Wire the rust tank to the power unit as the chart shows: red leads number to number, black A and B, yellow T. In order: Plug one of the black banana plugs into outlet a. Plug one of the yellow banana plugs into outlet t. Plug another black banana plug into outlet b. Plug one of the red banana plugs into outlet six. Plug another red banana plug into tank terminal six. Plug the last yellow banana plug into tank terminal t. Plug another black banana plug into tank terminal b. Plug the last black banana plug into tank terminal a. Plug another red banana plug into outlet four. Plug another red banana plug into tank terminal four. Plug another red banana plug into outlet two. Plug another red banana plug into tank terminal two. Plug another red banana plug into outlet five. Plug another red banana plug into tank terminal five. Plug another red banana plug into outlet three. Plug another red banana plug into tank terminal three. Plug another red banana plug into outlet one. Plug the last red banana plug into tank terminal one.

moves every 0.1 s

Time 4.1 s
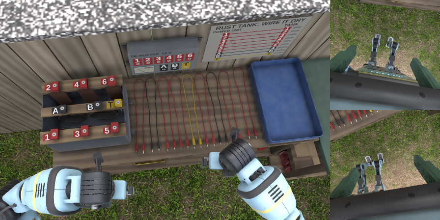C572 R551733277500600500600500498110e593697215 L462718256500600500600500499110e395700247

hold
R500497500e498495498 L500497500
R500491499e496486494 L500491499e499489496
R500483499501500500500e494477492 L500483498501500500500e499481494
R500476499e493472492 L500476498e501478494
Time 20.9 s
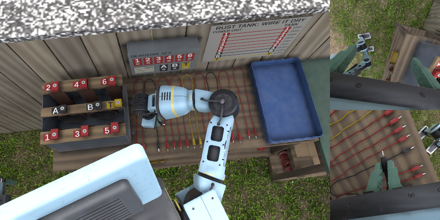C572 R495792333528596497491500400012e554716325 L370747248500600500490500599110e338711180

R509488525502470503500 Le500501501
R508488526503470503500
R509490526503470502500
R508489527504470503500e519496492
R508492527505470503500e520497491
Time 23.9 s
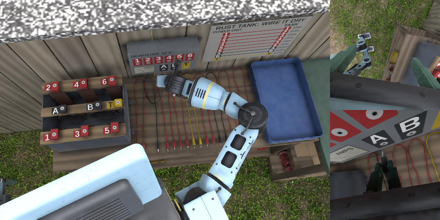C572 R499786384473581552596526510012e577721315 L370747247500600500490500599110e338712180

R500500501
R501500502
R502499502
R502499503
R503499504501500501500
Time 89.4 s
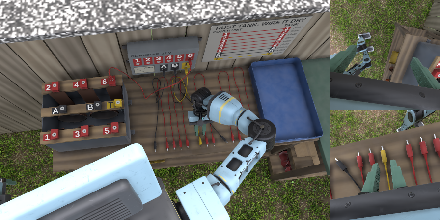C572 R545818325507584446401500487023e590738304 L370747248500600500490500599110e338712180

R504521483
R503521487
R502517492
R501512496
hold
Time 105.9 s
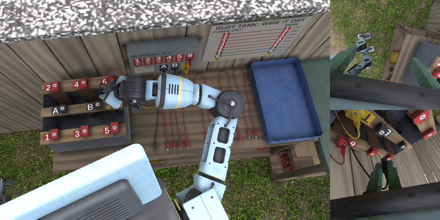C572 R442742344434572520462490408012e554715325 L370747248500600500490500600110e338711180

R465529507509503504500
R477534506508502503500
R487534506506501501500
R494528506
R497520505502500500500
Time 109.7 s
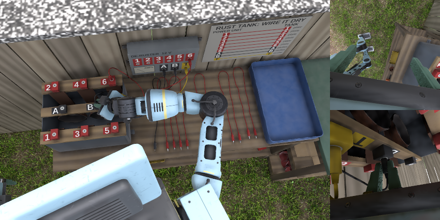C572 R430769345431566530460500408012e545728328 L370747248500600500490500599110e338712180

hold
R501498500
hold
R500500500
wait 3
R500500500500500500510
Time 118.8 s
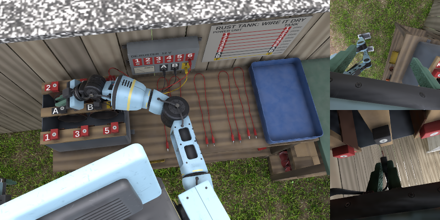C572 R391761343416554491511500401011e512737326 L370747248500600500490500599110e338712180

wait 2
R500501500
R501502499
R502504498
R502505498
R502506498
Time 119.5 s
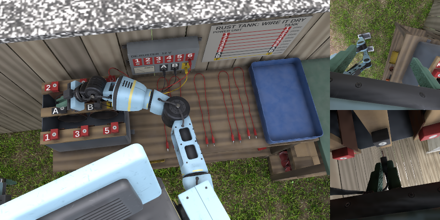C572 R392762342416554491511500401011e512738326 L370747247500600500490500599110e338712180

R502505498
R501505498
R501505499
R501506500
R500505501501500500500e500498500
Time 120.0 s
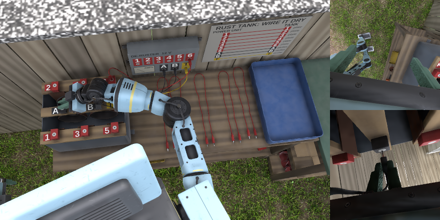C572 R393765341416554490511500401011e513740326 L370747247500600500490500599110e338712180

R500505500
R500507500500500499500
R501508501
R501509501
R500509501
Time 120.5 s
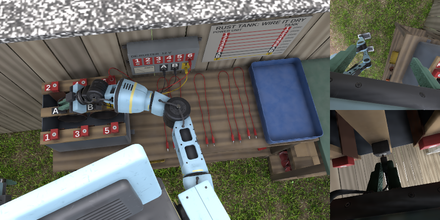C572 R392767341416554490511500401011e513740326 L370747247500600500490500599110e338712180

R500510501
R500512501
R500514501
R500515501
R500513501
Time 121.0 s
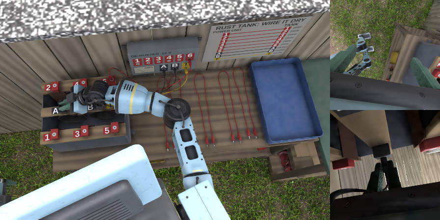C572 R392769341415553491511500401011e514741326 L370747247500600500490500599110e338712180

hold
hold
R501506501
R501500501
R501499501
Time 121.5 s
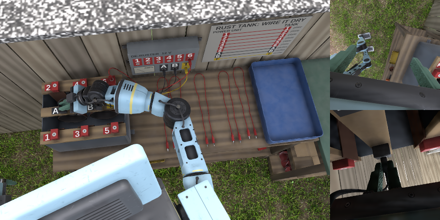C572 R392769341416554490511500401011e513741326 L370747247500600500490500599110e338712180

hold
hold
hold
R501499501500500500511
hold
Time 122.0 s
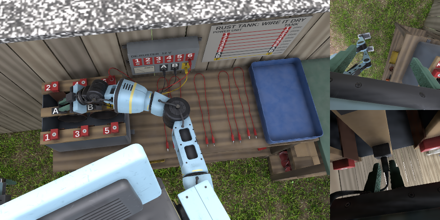C572 R392768341417554490511500401022e513740326 L370747248500600501490500599110e338712180

hold
hold
R500499500
R504496500
R509492501
R516483501498501499500
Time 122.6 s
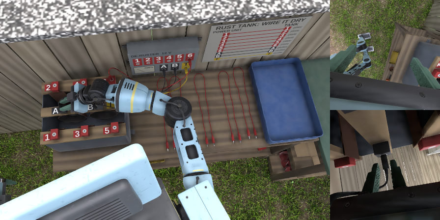C572 R394766341417554491511500401022e515739326 L370747247500600500490500599110e338712180

R522474500494502497500
R529465499488504492500
R535462495482506488500
R543466490479507485500
R550476485477508483500
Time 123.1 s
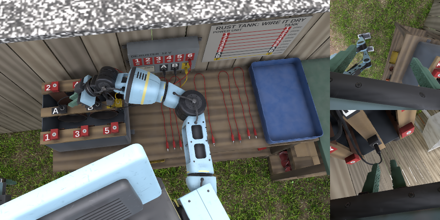C572 R412749339425564483500474403022e527726329 L370747247500600500490500599110e338712180

R556488481478509482500
R558499479480510482500
R558508478482510482500e539492496
R558514477483509483500e539494494
R556520477484509483500e539498492
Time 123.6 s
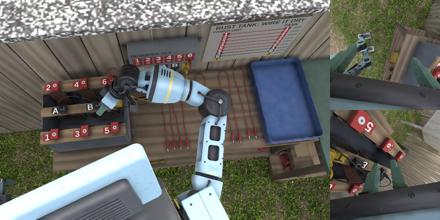C572 R443749329444577470470447421022e548720327 L370747247500600500490500599110e338712180

R555525478486509483500
R554530479487509483500
R551532480488509483500
R550535480489510483500
R548537481490510483500
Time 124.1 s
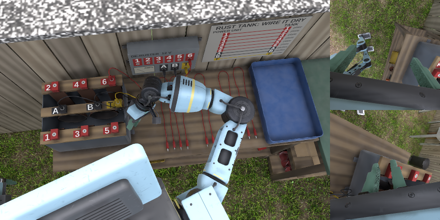C572 R471765318462583460440445442022e567723321 L370747248500600500490500599110e338712180

R546540483491510482500
R544542485491510481500
R541544488492510481500e515509491
R539548490493511480500e511508493
R534550493493512480500e505509497
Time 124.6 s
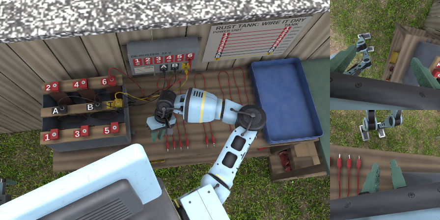C572 R495789310483586452414463465022e578729315 L370747247500600501490500599110e338711180

R530552496494512478500
R522550502496512478500
R515546506497511480500
R509534506498508485500
R504521504499505490500
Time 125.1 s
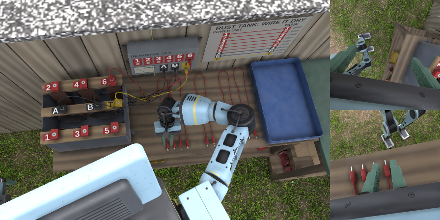C572 R506813310502584446401494486022e572736318 L370747248500600500490500599110e338712180

R501509502500502495500
R500503501
hold
R500500500
R500501500
R499509503
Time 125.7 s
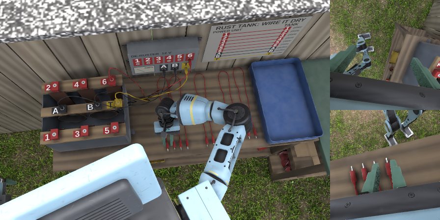C572 R506816311506584446401500489022e570737319 L370747248500600500490500599110e338712180

R498518506500499500500
R498522505
R498521503500499501500
R500516501
R500511499
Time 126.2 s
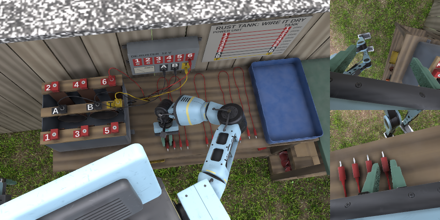C572 R505826313506584446401499487022e566742320 L370747248500600500490500599110e338712180

R500506499
hold
hold
R500500500500500500478
hold
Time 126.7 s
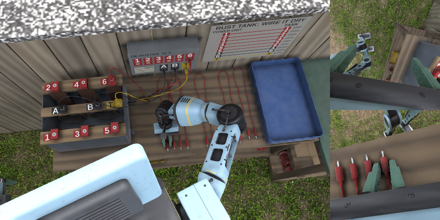C572 R506828313506584446401499487013e565743320 L370747247500600500490500599110e338712180

hold
hold
R500499500
R500494500
R500488500e502491501
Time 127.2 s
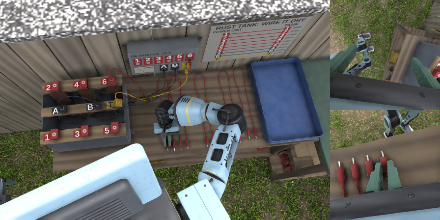C572 R505826313506584446401499487011e566742320 L370747248500600500490500599110e338712180

R500480501500496501500
R500474501500490504500
R500472502500482507500
R501472504500476509500
R501472506502473510500
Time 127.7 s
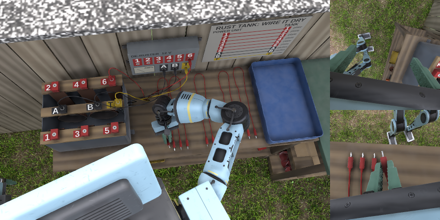C572 R506814314511585449408490463011e567736321 L370747247500600500490500599110e338712180

R502472508503471511500
R502472510504471511500
R502472512505471510500e503485499
R502471515506471509500e505483498
R502472517508471508500e504485498
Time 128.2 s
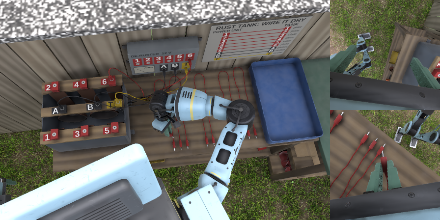C572 R507796321518593468449481416011e569728320 L370747248500600500490500599110e338712180

R503473518509471508500
R503473520509471507500
R503473522510472505500
R502474524511472504500
R502475525511471503500
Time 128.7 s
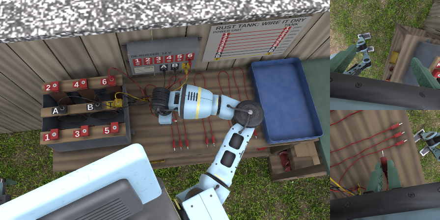C572 R508781333518598497503497400011e573722317 L370747248500600500490500599110e338712180

R503477526511471501500e507489495
R503478527512471500500
R502480528512471499500
R502482528511471497500
R502483529511471496500
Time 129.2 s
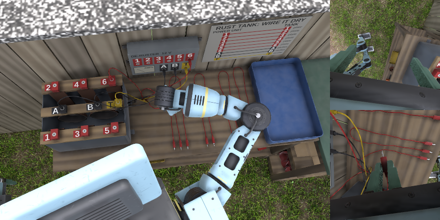C572 R509770349513595528556516418011e577719315 L370747247500600500490500599110e338712180

R501486529511471495500
R501489529510471494500
R501491529509471492500e506497496
R500493528508471492500
R499496527507470491500
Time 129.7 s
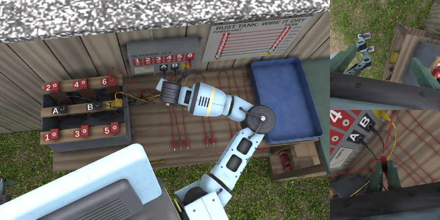C572 R510765365504587549592516464011e580718312 L370747247500600500490500599110e338712180

R499500527506470490500
R499502526504472490500
R498504525503475491500
R496505525502481493500
R494505523501489496500
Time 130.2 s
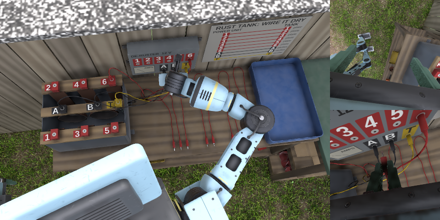C572 R508766379495584554600501508011e580720313 L370747247500600500490500599110e338712180

R494504518501495498500e491497506
R496502512
R498500506
hold
hold
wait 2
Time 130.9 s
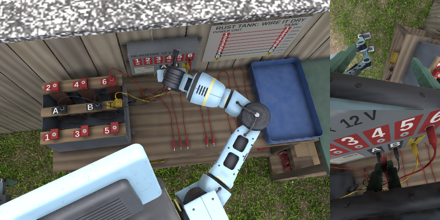C572 R507767383495584554599500510011e577719315 L370747248500600500490500599110e338712180

R500499502
R501497503
R500496504
R500496505
R500497505
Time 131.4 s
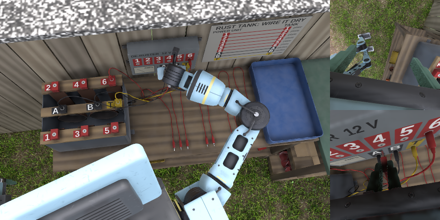C572 R507766385495584554599500510011e576718315 L370747247500600500490500599110e338712180

R500497505
R500498505
R499499505
R499500506
R499500506
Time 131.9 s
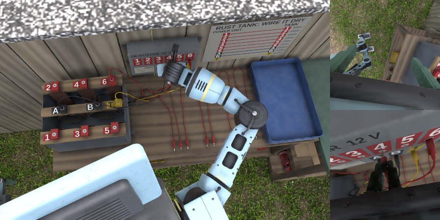C572 R507765388495584554599500510011e575718316 L370747247500600500490500599110e338712180

R499500505501499501500
R499499506
R499499507
R499499508501500500500
R499499508
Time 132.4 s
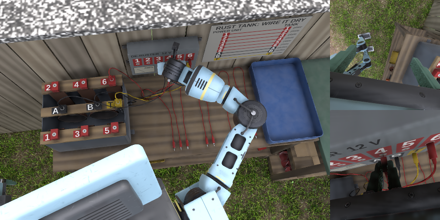C572 R506765390494584554599500511011e574718317 L370747247500600501490499599110e338712180

R498499510
R498500512
R500501502500500500500
R499500502502500500500
hold
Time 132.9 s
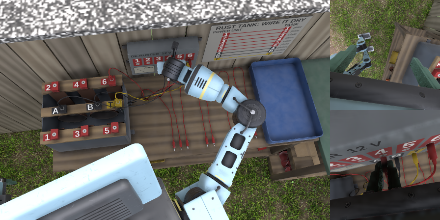C572 R506765390495584553599499510011e573718317 L370747248500600500490500599110e338712180

R499500502
hold
hold
R500500501500500500500
hold
hold
hold
R500500500
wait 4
R500500500500500500510
R500500500500500500507
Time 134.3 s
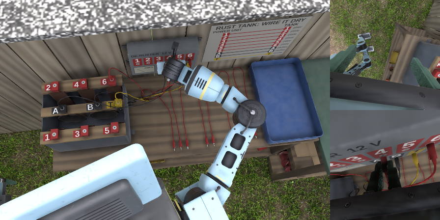C572 R506765390495584554599500511012e574718317 L370747248500600500490500599110e338712180

hold
hold
hold
hold
R500500498
R500499497501500501500
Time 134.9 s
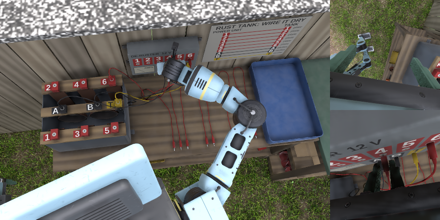C572 R506765389495584554599500511018e574718317 L370747248500600500490500599110e338712180

R500499498
hold
hold
R500500500500500500482
hold
hold
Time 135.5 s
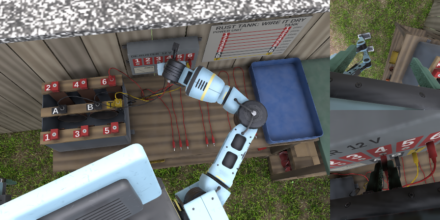C572 R506765389494584554599500511012e575719316 L370747248500600500490500599110e338712180

hold
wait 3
R499500502
R499501504
R499501506
R499501508
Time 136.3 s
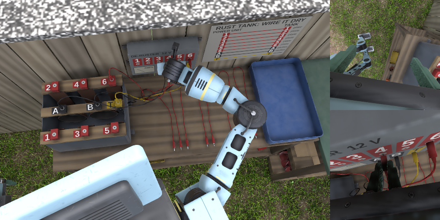C572 R506765389494584553599500510011e574718317 L370747247500600501490499600110e338712180

R499501510
R499501512501500500500
R498501513
R498501512
R498501514
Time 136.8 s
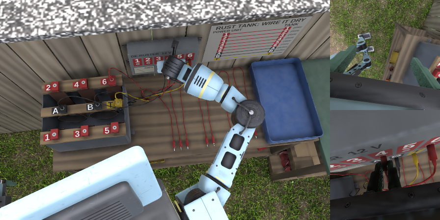C572 R506765390495586552599500510011e572718318 L370747247500600501490499600110e338712180

R499502503500500500500
R499501503502500500500
hold
hold
hold
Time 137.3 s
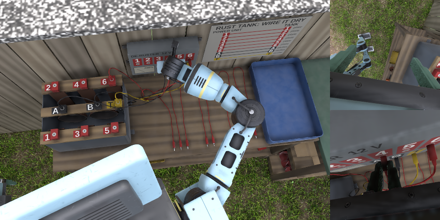C572 R506765390495585552599499510011e572718318 L370747247500600501490500599110e338712180

hold
R499500501503499501500
R499500499
R499500498501500500500
hold
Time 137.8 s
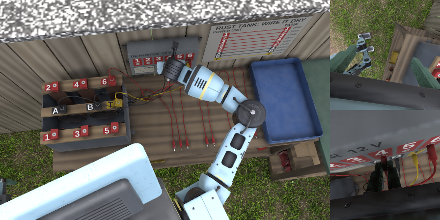C572 R506765390495584554599499510011e574719317 L370747248500600500490500599110e338712180

hold
R499500498500500500511
hold
R500500499
hold
R500500500
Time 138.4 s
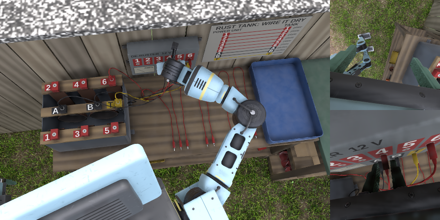C572 R506765390495584554599499510022e574719317 L370747247500600500490500599110e338712180

R500497497
R501492492
R501485487499502502500
R502481483499507503500
R501480482499515505500
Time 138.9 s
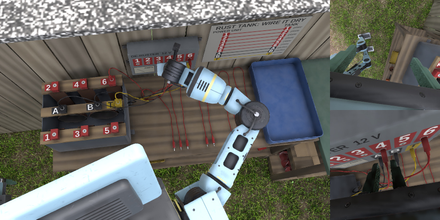C572 R507759385496584554600502506022e576717315 L370747248500600500490500599110e338712180

R501483483498522508500
R501487483496527510500
R502492482495529510500
R502497481494529509500e495494503
R502501479493529509500e495495503
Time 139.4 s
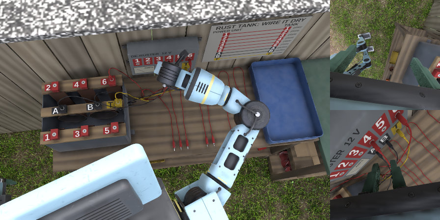C572 R508753375506588547589517457022e574714316 L370747247500600500490500599110e338711180

R502505477491529508500e495498503
R503510476490529507500e495501504
R503513476490529506500e496502503
R502516475490529505500e497502503
R503520474489529503500
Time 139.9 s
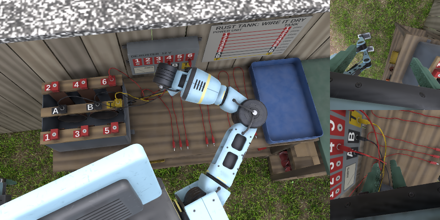C572 R509758363513595527555516418022e572715317 L370747247500600500490500599110e338712180

R503523473488529502500
R503526473488529501500
R503528473488529499500
R503530473488530497500
R502531474489529496500
